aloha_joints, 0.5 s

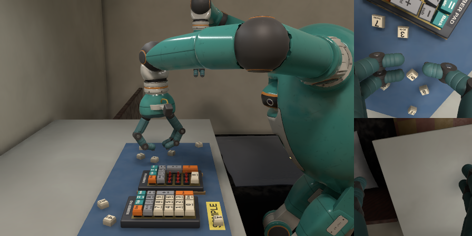R joints 125 69 -67 119 116 -98 -9, 391 -133 221, 0 0 -100, 0 100 0, 126, tips 0 -75 146, 12 74 147, -12 74 147. L joints 100 85 -75 109 -82 85 75, 473 302 66, -3 1 -100, 89 46 -3, 22, tips 0 20 130, 12 -18 131, -12 -18 131. Torso joints 404. Camera 337 1071 349, 11 -96 -25, -99 -12 -1
[1.748, 1.477, -1.300, 1.910, -1.426, 1.481, 1.309, 0.17, 0.000, 0.020, 0.130, 0.012, -0.018, 0.131, -0.012, -0.018, 0.131, 2.174, 1.202, -1.175, 2.080, 2.021, -1.705, -0.149, 1.00, 0.000, -0.075, 0.146, 0.012, 0.074, 0.147, -0.012, 0.074, 0.147, 0.404]

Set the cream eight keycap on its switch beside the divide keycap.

[1.807, 1.198, -1.366, 1.677, -1.497, 1.452, 1.802, 0.17, 0.000, 0.019, 0.130, 0.012, -0.019, 0.131, -0.012, -0.018, 0.131, 2.179, 1.203, -1.173, 2.079, 2.024, -1.708, -0.147, 1.00, 0.000, -0.075, 0.146, 0.012, 0.074, 0.147, -0.012, 0.074, 0.147, 0.402]
